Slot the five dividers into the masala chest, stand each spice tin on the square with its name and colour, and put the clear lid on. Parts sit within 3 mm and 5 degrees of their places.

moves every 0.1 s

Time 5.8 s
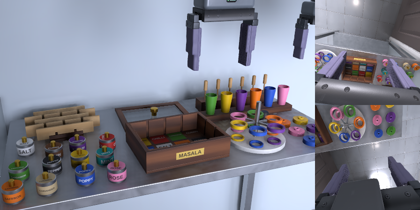C521 R596551461500600500595500532094e670525419 L524541401500600500405500469094e505444337

L500500500500500500460
R506504497 L506500497500500500460
R516511492 L515500493500500500460
R526518486 L523500488e501497498
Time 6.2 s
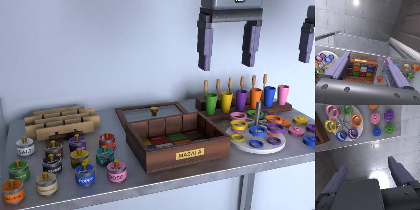C521 R601554459500600500595500532094e673528418 L529541399500600500405500469071e505445336

R532523483 L528500485500500500462e501491499
R534525482 L527500486e501487503
R535524482 L523500488e501488505
R531521485 L514500492e501494503
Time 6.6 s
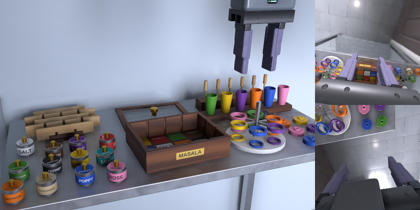C521 R616565452500600500595500532094e689535410 L539541394500600500405500469041e506440337

R525517487
R515510492 L501500500
R506504497
hold
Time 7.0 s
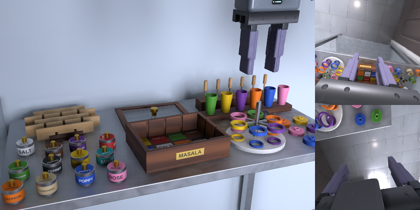C521 R622568449500600500595500532094e696538405 L540541393500600500405500469041e506440337

hold
hold
B502501499
B509503497
B518505495
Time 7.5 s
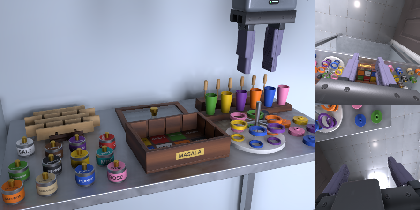C521 R621569451500600500595500531094e695538406 L539541396500600500405500469041e505440339

B526508492
B534510489
B542512487
B548514485
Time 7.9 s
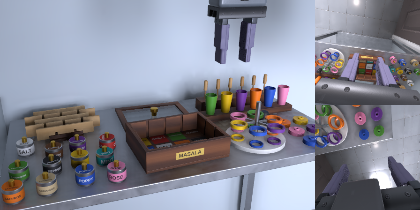C521 R615568466500600500596500528094e688538417 L531541414500600500404500472041e496440356

B554516483
B558518481
B561518480
B564519480
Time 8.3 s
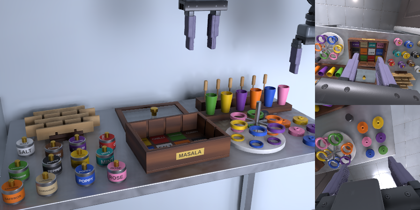C521 R605568490500600500598500522094e677538437 L519541443500600500402500478041e481440387

B565519480
B565519479
L500500500 B564518479
B562518480
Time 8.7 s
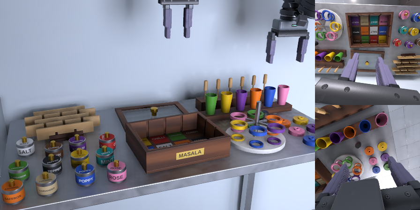C521 R597568518500600500599500516094e665538460 L508541477500600500401500485041e466440423

B558517482
B553516484
B547514485
B541512487
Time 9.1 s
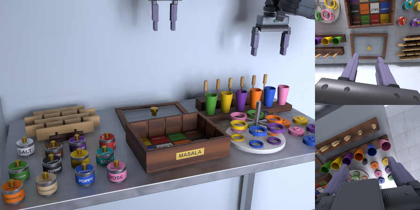C521 R592568540500600500599500511094e656538480 L500541503500600500401500489041e456440453

B534510489
B526508491
B518506494
B509503497
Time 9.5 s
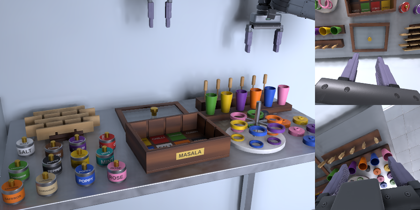C521 R590568551500600500600500508094e652538490 L497541516500600500400500492041e451440469

hold
hold
hold
hold
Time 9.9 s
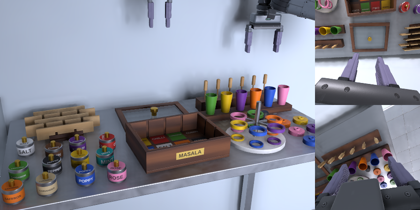C521 R590568550500600500600500508094e652538491 L497541516500600500400500492041e451440469

hold
hold
L500501500500501500500
L499502499500503500500
L497504498499505499500e500497498
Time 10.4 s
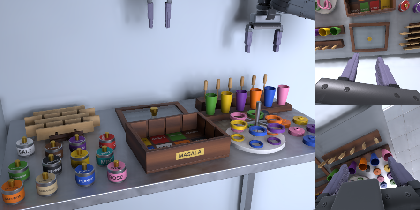C521 R590568550500600500600500508094e652538491 L497542516500600500400500495041e451440469

L495506496498508499500e501494500
L493507495498511499500e501494499
L492509494499514498500e502494497
L489511493499516498500e501493495
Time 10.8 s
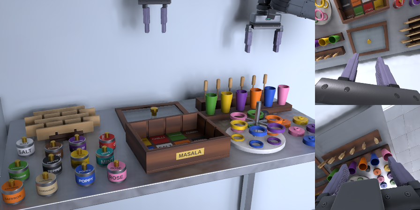C521 R590568551500600500600500508094e652538491 L494545514502600497401502510041e451437469

L485512491499517498500e502492495
L482513490499518498500e502491494
L480513488500519498500e502491491
L477513486500520498500e502490491
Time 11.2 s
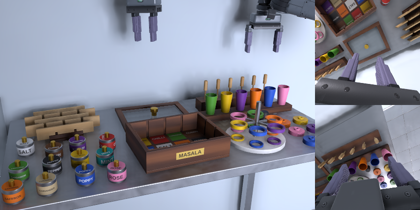C521 R590568550500600500600500508094e652538491 L486551508504600495409506540041e452434465

L474512485501521499500e503489491
L472512484501521499500e502490488
L471511482502521499500e503491487
L470510480502520500500e503491486
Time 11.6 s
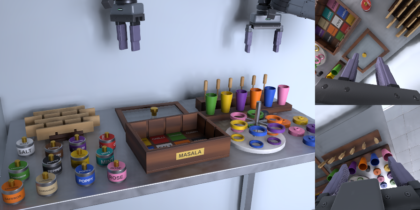C521 R590568551500600500600500508094e652538491 L475556502505600496424506564041e453429460

L470509478502519501500e503492486
L472507478502518501500e503492486
L473506478502516501500e503493486
L476506479502515501500e503495487
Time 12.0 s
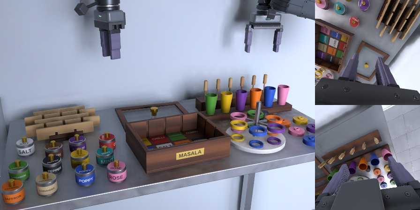C521 R590568551500600500600500508094e652538491 L461560491502600498446503584041e455426454

L479504480502513501500e503496488
L482503482501511501500e503495489
L486502486501509501500e502498492
L491502490501506501500e501499494
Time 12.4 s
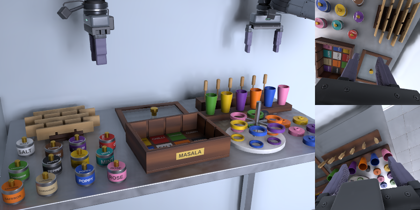C521 R590568550500600500600500508094e652538491 L455561484501600500459501591041e456424450

L494501493500503501500e501499496
L498501497500502501500
hold
L500500500
hold
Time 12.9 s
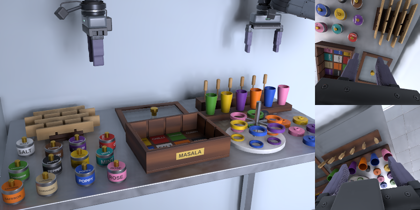C521 R590568550500600500600500508094e652538491 L453561482500600500462500593041e456424449

hold
hold
L490508501
L480518502
L471526502
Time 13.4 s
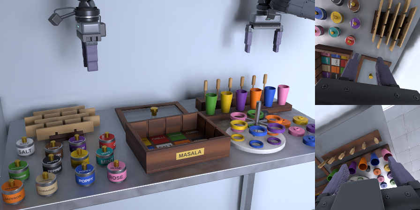C521 R590568551500600500600500508094e652538491 L447567483500600500462500593041e455428450

L465531503500499500500
L462534504
L462534504500500500500
L462533503
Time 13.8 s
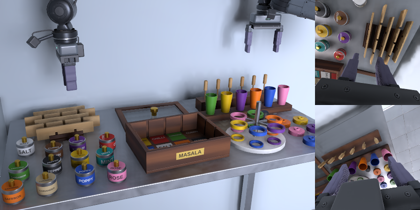C521 R590568551500600500600500508094e652538491 L430582484501600500461500592041e450443454

L464531503
L471526503
L479519502
L489509501
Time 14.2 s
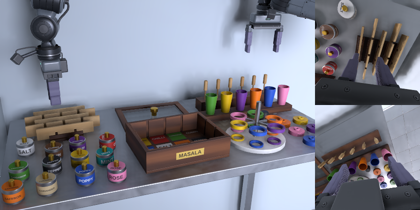C521 R590568551500600500600500508094e652538491 L419592485501600500462500592041e449458457

L496502500
hold
L500500500
L501502501500500500485
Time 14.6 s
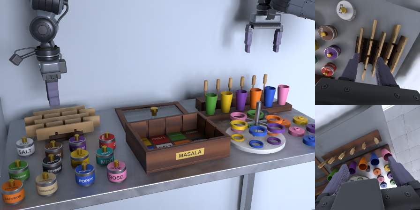C521 R590568551500600500600500508094e652538491 L419592485500600500462500592041e449458457

L506512504
L511525508
L512537508
L509543506
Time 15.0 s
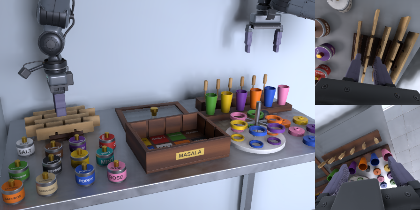C521 R590568551500600500600500508094e652538491 L422604488501600500462500592026e450468459

L505537504
L502525501
L499512500
hold
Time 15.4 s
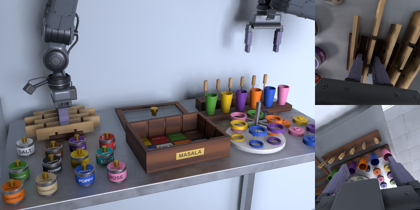C521 R590568551500600500600500508094e652538491 L423614488501600500462500592026e453480462

hold
L500499500500500500474
L500500500
hold
hold
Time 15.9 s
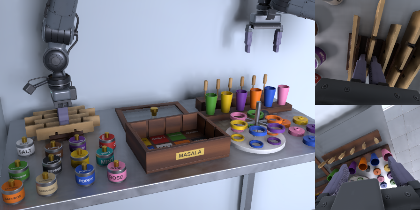C521 R590568551500600500600500508094e652538491 L423614489501600500462500592006e453480462

hold
hold
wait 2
L500490500
L500477500
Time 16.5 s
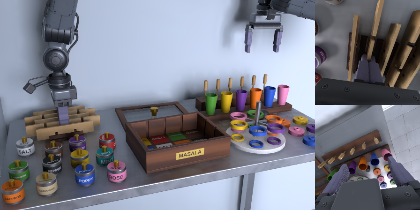C521 R590568551500600500600500508094e652538491 L423614489501600500462500592005e452478462

L499464499
L504457498
L519462494500501500500
L535474488
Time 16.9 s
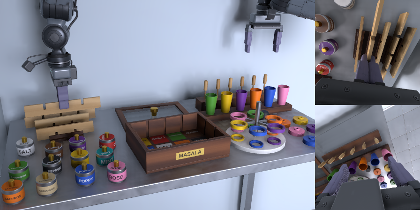C521 R590568551500600500600500508094e652538491 L427596487500600500462500593005e449460458

L546488483
L549496482
L551500482
L550501481
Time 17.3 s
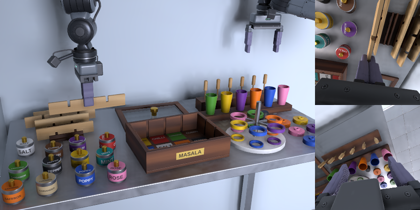C521 R590568551500600500600500508094e652538491 L448592480500600500462500593005e449451456

L550500481
L550500482
L550500482500501499500
L550500482
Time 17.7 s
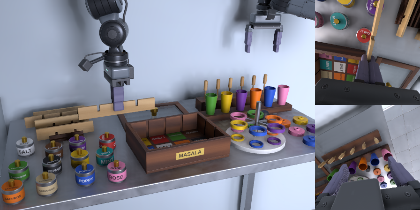C521 R590568551500600500600500508094e652538491 L470592472500600500463500593005e449451456

L550500482
L550500482
L550500481
L550500482
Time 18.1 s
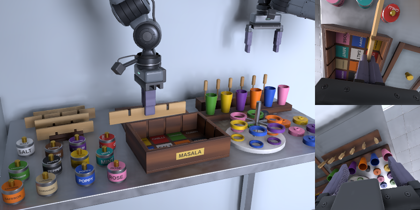C521 R590568551500600500600500508094e652538491 L493592464500600500463500593005e449458455

L549501482
L543504484
L528511490
L513517495
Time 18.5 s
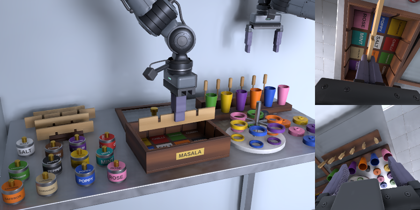C521 R590568550500600500600500508094e652538491 L511595458501600500463500593005e451471454

L504512499
hold
hold
hold
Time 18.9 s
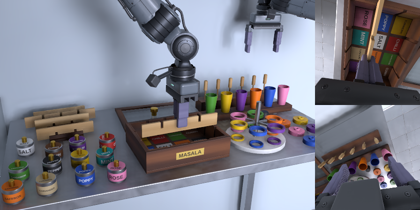C521 R590568551500600500600500508094e652538491 L512598458501600500463500593005e452475454

hold
L499504500500501500500
L498507500
L499506500
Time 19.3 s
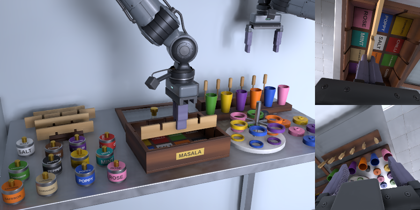C521 R590568550500600500600500508094e652538491 L511600458501600500464500593005e452476454

hold
L501501499
L502501497
L502501496
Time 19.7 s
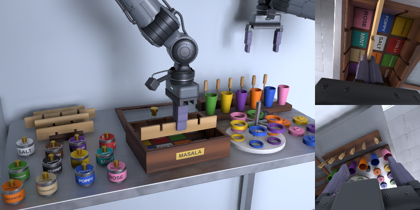C521 R590568551500600500600500508094e652538491 L511600457501600500464500593005e452476453

L502501495
L501501499
L501501501
L500501501
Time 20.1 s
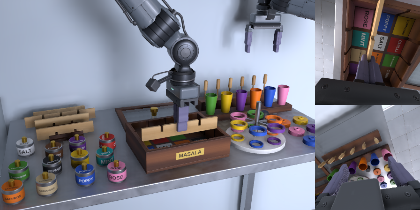C521 R590568551500600500600500508094e652538491 L512600457501600500464500593005e452477453

L498501501
L498502500
L500503500
hold
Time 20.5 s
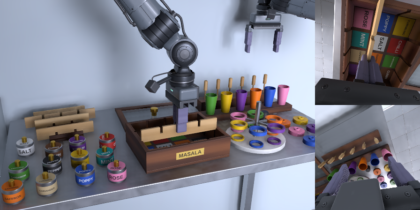C521 R590568550500600500600500508094e652538491 L511601457501600500464500593005e452477453

hold
hold
L500507500e501505504
L500514500
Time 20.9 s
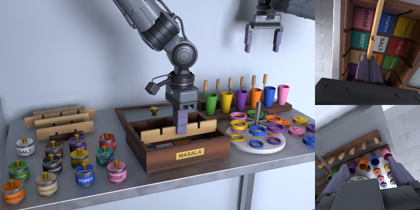C521 R590568550500600500600500508094e652538491 L511604457501600500464500593005e453478454

L501517501
L500518500
L500517500
L500515500
